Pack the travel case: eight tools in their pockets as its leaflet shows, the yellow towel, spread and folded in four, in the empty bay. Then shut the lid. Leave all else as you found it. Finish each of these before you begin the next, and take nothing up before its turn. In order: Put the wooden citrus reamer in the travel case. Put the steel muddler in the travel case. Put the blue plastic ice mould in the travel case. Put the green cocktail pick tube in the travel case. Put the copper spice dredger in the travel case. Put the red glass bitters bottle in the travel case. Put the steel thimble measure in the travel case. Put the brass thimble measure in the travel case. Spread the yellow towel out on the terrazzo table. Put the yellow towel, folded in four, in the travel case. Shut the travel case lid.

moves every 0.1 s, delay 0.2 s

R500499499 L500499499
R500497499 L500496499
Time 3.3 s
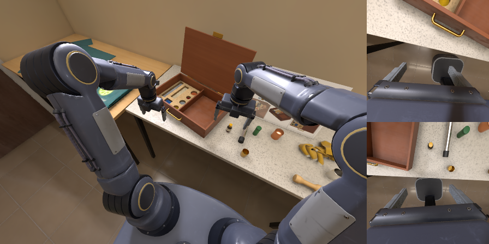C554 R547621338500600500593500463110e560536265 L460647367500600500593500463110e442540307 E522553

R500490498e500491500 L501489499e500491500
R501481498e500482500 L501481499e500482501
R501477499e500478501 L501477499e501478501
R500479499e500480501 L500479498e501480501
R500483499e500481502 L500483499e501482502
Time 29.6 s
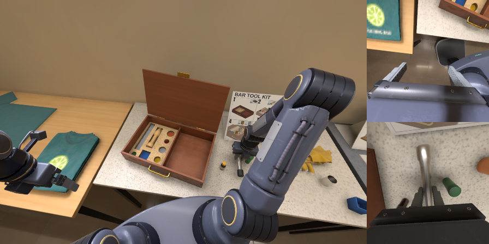C551 R572680336500600500599500485023e569548308 L400619281500600500599500490110e425537211 E486550

R446468500499502500500
R442476503500503501500
R438483507500503501500
R439489510500502500500
R437493513500502500500
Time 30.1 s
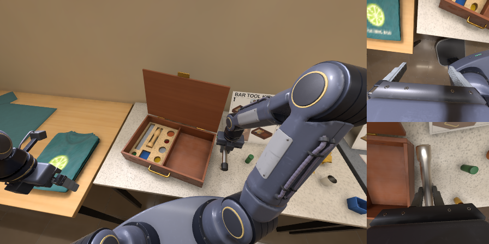C550 R546661336500600500598500481023e559537294 L401619282500600500599500490110e425537211 E486550

R437496515500503501500
R437498518500503501500
R440500520500502501500
R439501522500502501500
R440501523501502501500
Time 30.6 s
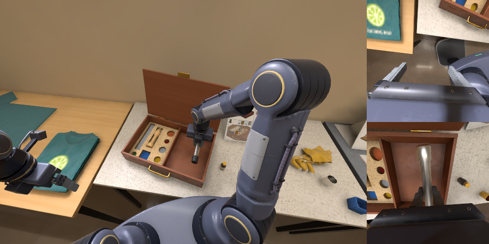C551 R510658345500600499597500476023e537541304 L401619282500600500599500490110e425537211 E486550

R442501524501503500500
R442502524
R441502526500502501500
R442502526500503501500
R442503527501503501500
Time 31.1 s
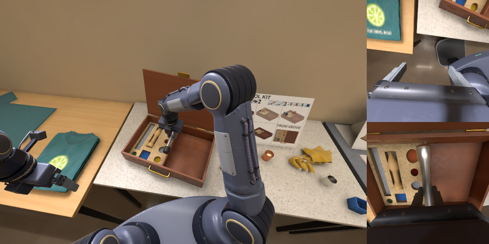C551 R478659357500600499596499472023e516552313 L401619281500600500599500490110e426537211 E486550

R444503527501502501500
R447503525501502500500
R454504523501502500500
R469509516
R484512509
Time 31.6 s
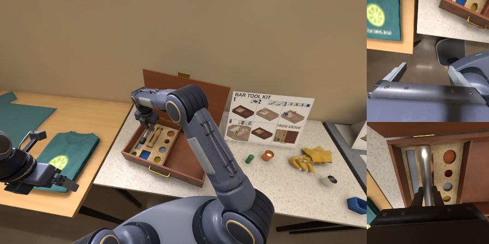C551 R447661371500600499594499467023e496574320 L401619281500600500599500490110e426537210 E486550

R494508504
R499502501500501501500
hold
hold
hold
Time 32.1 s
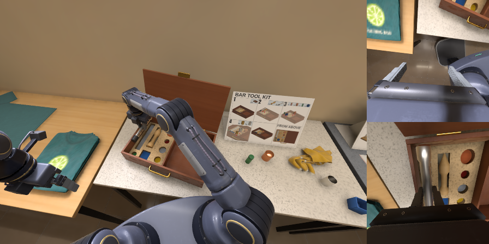C551 R440665375499600499594500466023e492581322 L401619281500600500599500490110e426537210 E486550

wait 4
R503498499
hold
hold
hold
R500510499
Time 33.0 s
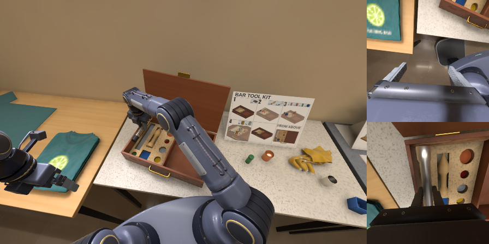C551 R441665375499600499594500466023e493581322 L401619281500600500599500490110e426537210 E486550

R500521499500499500500
R501528499
R501526499
R501521499
R501515499
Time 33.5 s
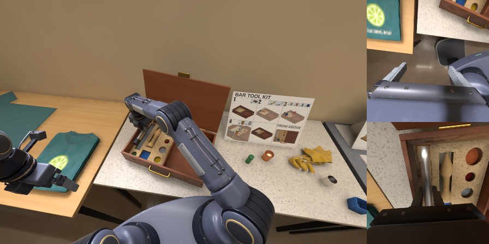C551 R440675374500600499594500467023e491585323 L401619281500600500599500490110e426537210 E486550

R501511499
R501509499
R501508499
R501507500
R501504499
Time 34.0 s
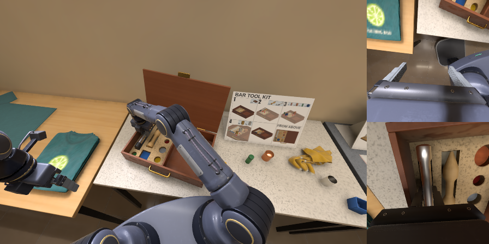C551 R440683374500600499594500466023e490590324 L401619281500600500599500490110e426537210 E486550

R501501499
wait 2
R502499499500500500510
R502497499500500500507
R502487499
R502475499
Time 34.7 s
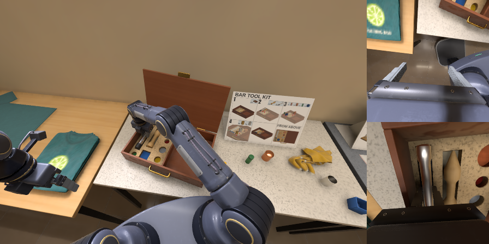C551 R440685374500600499594500466023e490591324 L401619281500600500599500490110e426537210 E486550

R505463498
R512458495500501500504
R530468488
R548483481500501500508
R559491477
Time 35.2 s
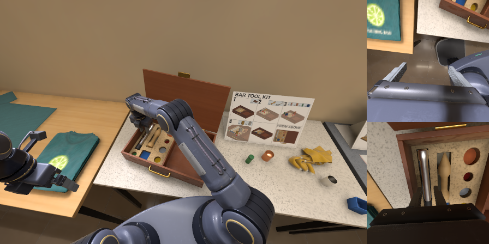C551 R444669373499600500594500466030e496575321 L401619281500600500599500490110e426537210 E486550

R561494476500501500503
R563495476500502500500
R562496476500501500504e540470490
R562497476499501499500
R562497476499501499503
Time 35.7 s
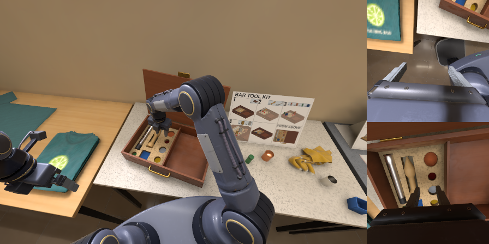C551 R475665361499600500593501464045e516553315 L401619281500600500599500490110e426537211 E486550

R563497476500501500500
R561497477500501500504
R562497477500502499500
R562498477500502499503
R562498476
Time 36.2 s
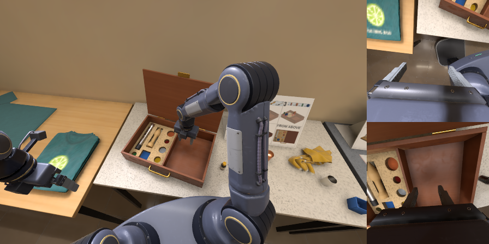C551 R508663349499600500593501462052e537542307 L401619281500600500599500490110e425537211 E486550

R563498476499501500504
R561498477
R563499477500502499503
R561499477
R559499478
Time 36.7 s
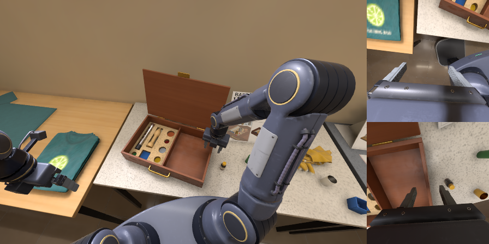C551 R538663338499600500592501460059e554538298 L401619282500600500599500490110e425537211 E486550

R538499486
R516500494
hold
hold
hold
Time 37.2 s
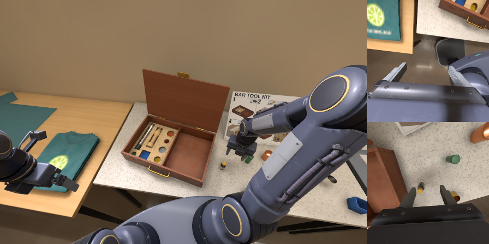C550 R561663330499600500591501459062e564537289 L400619282500600500599500490110e425537211 E486550

R500499500500501500500
R511499496500501500504
R536500487
R555501479500501500508
R563500477
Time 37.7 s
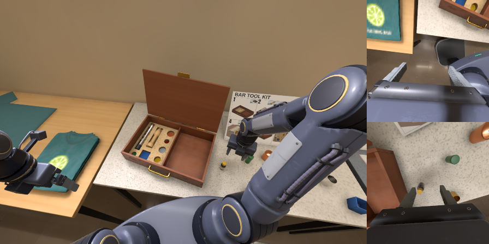C551 R565663329500600500591500458062e566537287 L401619281500600500599500490110e425537211 E486550

R563500477500501500503
R562501477500502500500
R561501477500501499503
R561501476500501499500
R563502476
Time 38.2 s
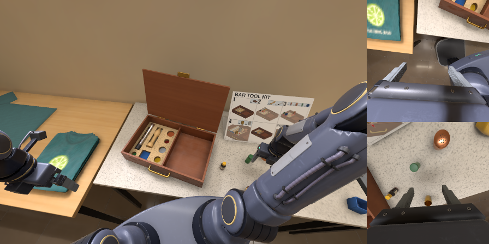C550 R598663317499600500590501456076e573539284 L400619282500600500599500490110e425537211 E486550

R561502477
R560502478500501499500
R561502477
R561502477500501499500
R561502477500501500500
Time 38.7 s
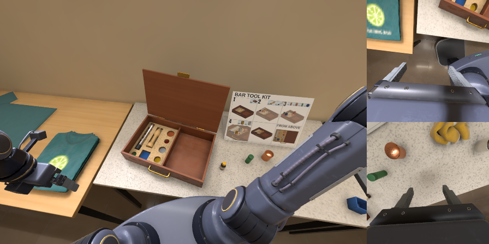C550 R628664306499600501589501454076e582545289 L400619282500600500599500490110e425537211 E486550

R561503477500501500500
R560503477500502499500
R561502476
R559502478500501499500
R559503478500501499500
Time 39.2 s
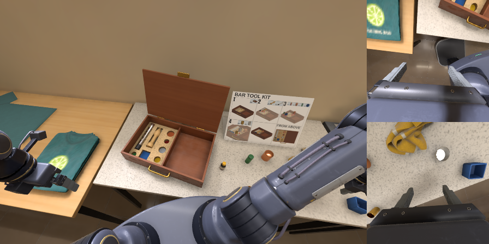C550 R661666294499600500588501452076e599560292 L400619282500600500599500490110e425537211 E486550

R554503480500501499500
R545502483
R534501487500501499500
R521500492
R509499497
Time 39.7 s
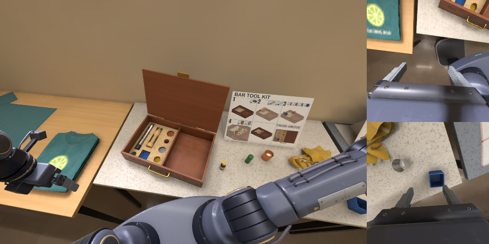C550 R691668283499600500587501451076e617583286 L400619282500600500599500490110e424537211 E486550

hold
hold
hold
hold
hold
hold
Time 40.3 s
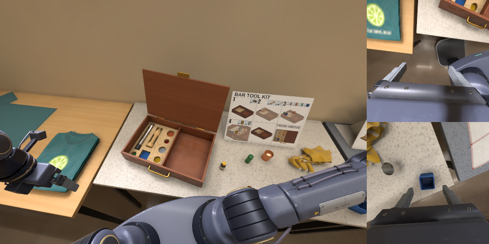C550 R697668281500600500587500450076e620590282 L400619282500600500599500490110e425537211 E486550

R498499500
R497499500
R498499500
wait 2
R499509500
R498520500500499500500
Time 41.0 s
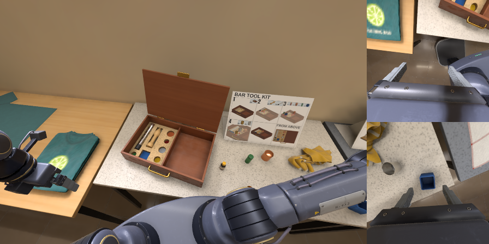C550 R696668281500600500587500450076e620590282 L400619282500600500599500490110e425537211 E486550

R498528500500498500500
R499530500
R499528499500499500500
R499521499500500500466
R499511500
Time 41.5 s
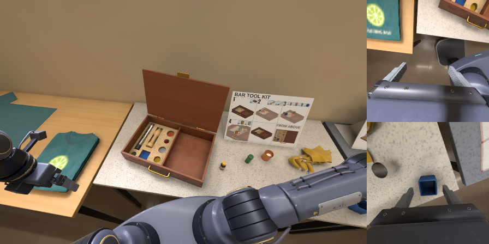C550 R696679282500600500588500452076e622595283 L400619282500600500599500490110e425537211 E486550

hold
hold
hold
hold
R499497499
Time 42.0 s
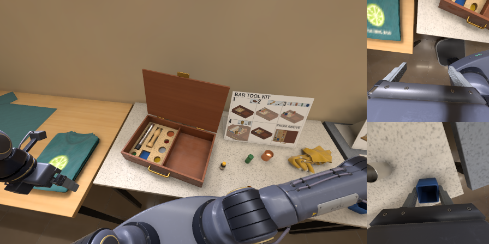C550 R696685282500600500588500452050e623599283 L400619282500600500599500490110e425537211 E486550

R499488500500499500493
R495477501
R480472505
R463473509
R448480512
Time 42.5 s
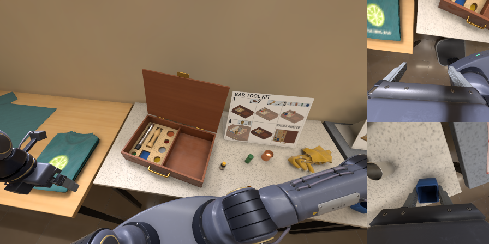C550 R694679282500600500588500453049e619590285 L400619282500600500599500490110e424537211 E486550

R439486514500499500500
R436489515e463451514
R437490515500499501500
R437490515
R436490515499499501500
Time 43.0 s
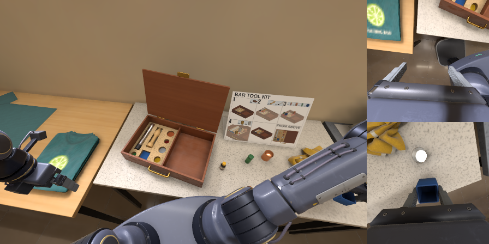C550 R665671289501600501589500454049e601562292 L400619282500600500599500490110e425537211 E486550

R436490514
R437491515500499501500
R438490515500498501500
R437490515
R438490515500499500500
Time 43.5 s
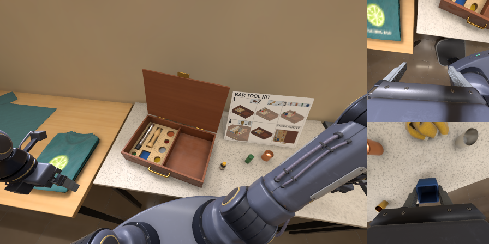C550 R631666297500600500590500455049e582544287 L400619282500600500599500490110e425537211 E486550

R437490515
R439491515500499501500
R437490516
R438490516500499501500
R442491514
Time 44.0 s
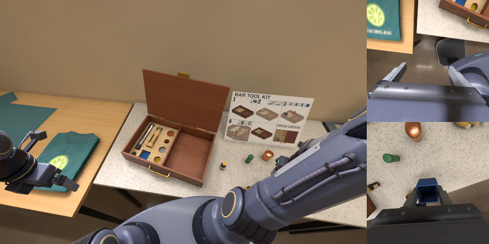C550 R598661306500600500591500458049e571535272 L401619282500600500599500490110e425537211 E486550

R465494508
hold
hold
R501500500500500500500
hold
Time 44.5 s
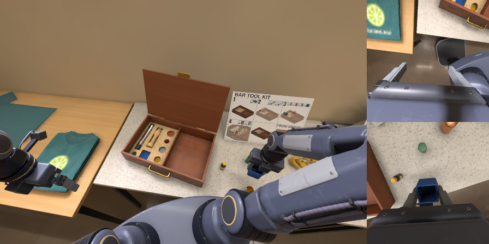C550 R579658310500600500591500459049e570535267 L401619282500600500599500490110e425537211 E486550

hold
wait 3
R501500500
hold
hold
R500500499
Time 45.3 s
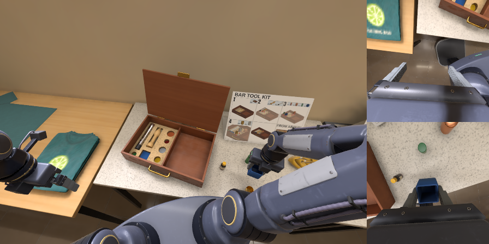C550 R579658310500600500591500459049e570535267 L400619282500600500599500490110e425537211 E486550

hold
R486498503
R461494510500499500500
R443492515
R436492516
R438493515500499501500
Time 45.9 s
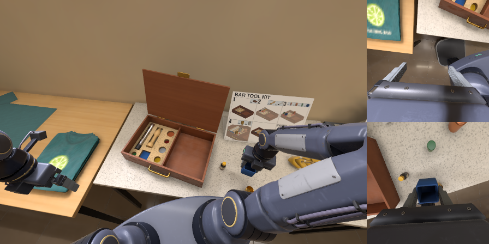C550 R568656313500600500591500459049e570535267 L400619282500600500599500490110e425537211 E486550

R436494515
R436496516500499501500
R437497516500499501500
R437498515500499501500
R437500515500499501500
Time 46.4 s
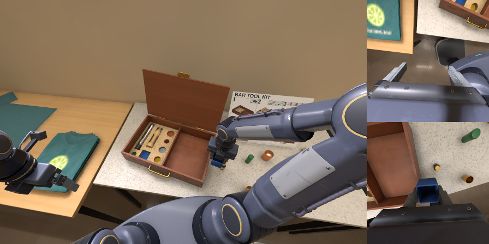C550 R534653322501600500592499461049e567535280 L401619282500600500599500490110e425537211 E486550

R437501515500499501500
R437501515500498501500
R436502515
R437503515
R438503515501499501500
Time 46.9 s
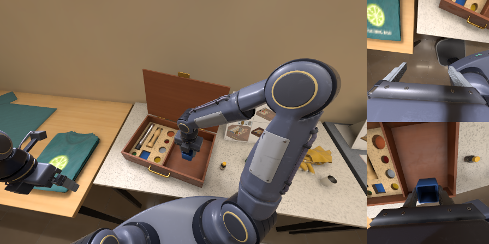C551 R497654331501600500593499463049e545540304 L401619282500600500599500490110e425537211 E486550

R437504515e457520523
R437505515500499501500
R439505515500499501500
R440508514
R447514512501499500500
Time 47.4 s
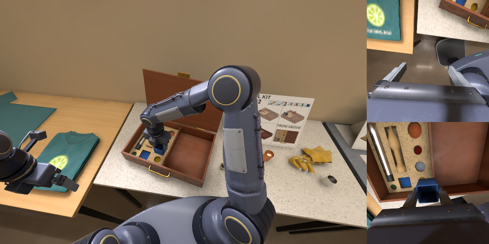C551 R466656338500600499593500464049e527548313 L401619281500600500599500490110e425537211 E486550

R459522509
R478530505501499501500
R492533503
R499529502
R502520500
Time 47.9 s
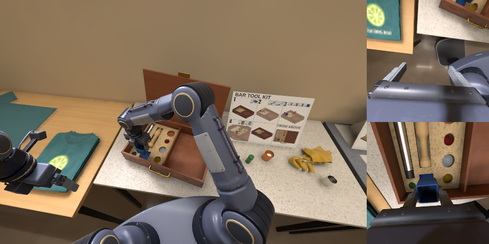C551 R445669343500600500594500466049e504565319 L401619281500600500599500490110e426537210 E486550

R502508499
hold
hold
R501499500
hold
hold
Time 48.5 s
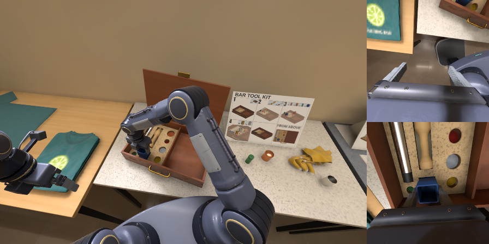C551 R445675343500600500594500466049e502568320 L401619281500600500599500490110e426537211 E486550

hold
hold
hold
R502499499
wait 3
R500503497
R500507496
R500506496
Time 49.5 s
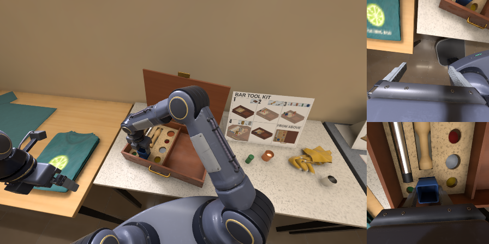C551 R445675343500600500594500466049e502568321 L401619281500600500599500490110e426537211 E486550

hold
R501502499
R501505500
R501507500
R501506500
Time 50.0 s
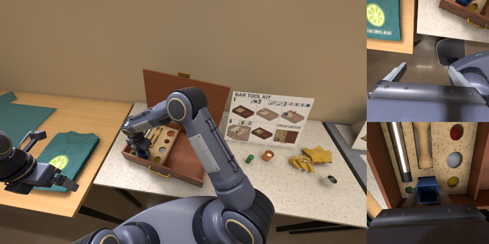C551 R444678342500600500594500466049e501569321 L401619281500600500599500490110e426537211 E486550

hold
hold
R501500499
hold
hold
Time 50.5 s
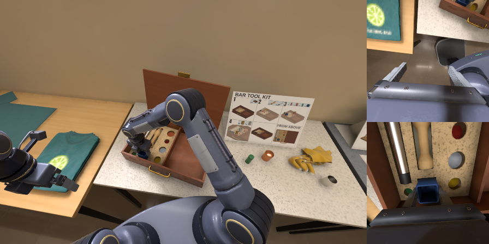C551 R444680342500600500594500466049e500570321 L401619281500600500599500490110e426537211 E486550

R502504500e501505504
R502508500500500500510
R502506499500499500507
hold
hold
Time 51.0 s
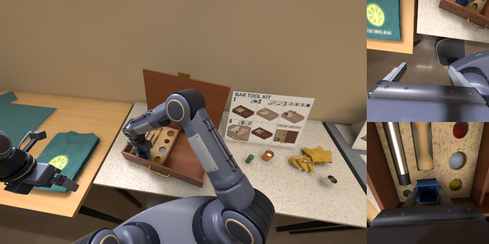C551 R444683342500600500594500466049e500572322 L401619281500600500599500490110e426537210 E486550

R501499499
hold
R501498499
R501488499
R502476500
R508465500
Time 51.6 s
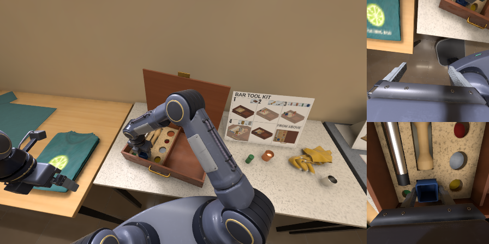C551 R445682342500600500594500467056e500572322 L401619281500600500599500490110e426537210 E486550

R518461499
R537469499500501500500
R555482499
R565489499499501500500e547476498
R564492498e547479496
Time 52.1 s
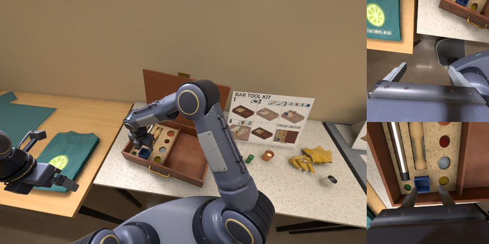C551 R456666342500600501594500466056e516557318 L401619281500600500599500490110e426537211 E486550

R563493498e545481492
R563493497500501499500e544484489
R565494497
R566496497500501500497
R566498497500501500500
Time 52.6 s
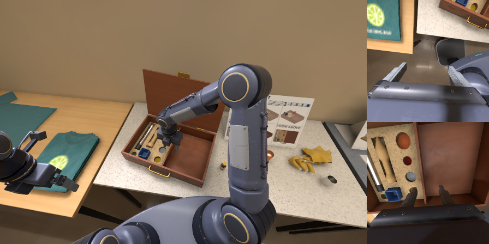C551 R486662341500600500594500465056e536548315 L401619281500600500599500490110e425537211 E486550

R564499496
R563501495
R563502495500501499500
R564503495
R563503495500501500500
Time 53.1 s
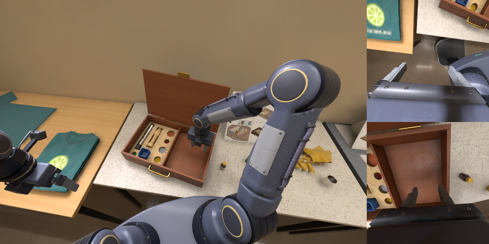C551 R521661340499600500593501464053e557542305 L401619282500600500599500490110e425537211 E486550

R564504495
R564505495
R564506495499501499500
R562506495
R560506495500501499500
